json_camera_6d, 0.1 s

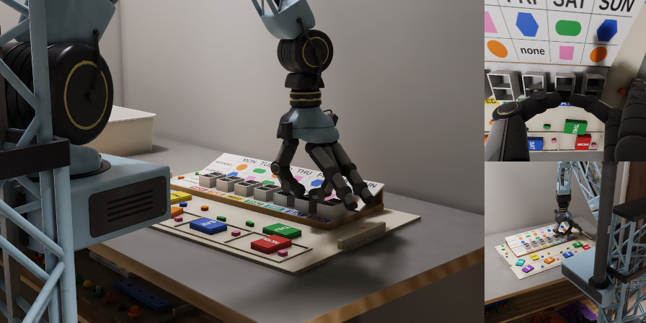R 125 67 1313, 3 98 19, 73 11 -67, 12, tips 0 -19 157, 30 120 161, 0 17 160, -30 122 159. Camera 1199, 0 -98 -22
{"arm": {"position": [0.125, 0.067, 1.313], "rotation": [0.680, -0.163, 0.715, 0.732, 0.109, -0.672], "gripper": 0.012, "thumb": [0.000, -0.019, 0.157], "index": [0.030, 0.120, 0.161], "middle": [0.000, 0.017, 0.160], "ring": [-0.030, 0.122, 0.159]}}

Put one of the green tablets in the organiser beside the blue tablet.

{"arm": {"position": [0.125, 0.067, 1.314], "rotation": [0.680, -0.163, 0.715, 0.732, 0.109, -0.672], "gripper": 0.012, "thumb": [0.000, -0.018, 0.158], "index": [0.030, 0.125, 0.157], "middle": [0.000, 0.017, 0.160], "ring": [-0.030, 0.124, 0.158]}}
